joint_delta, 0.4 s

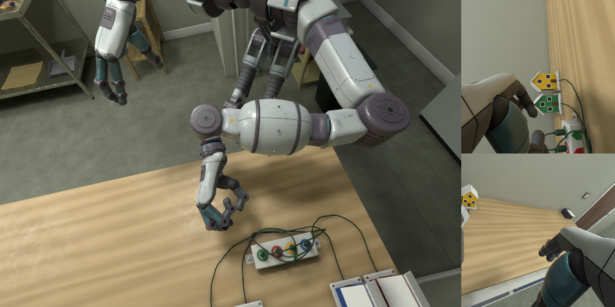R joints 145 30 -79 113 78 -98 81, 661 26 1172, 0 0 -100, 100 0 0, 119, tips 21 -14 152, 30 130 154, 6 130 155. L joints 106 54 -72 114 11 -105 26, 786 394 981, 8 83 -55, -99 0 -15, 14, tips 24 -34 133, 26 -83 135, 9 -54 92. Torso joints 326. Base. Camera 878 494 1540, -37 -34 -87, -55 83 -9

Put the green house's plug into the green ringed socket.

done
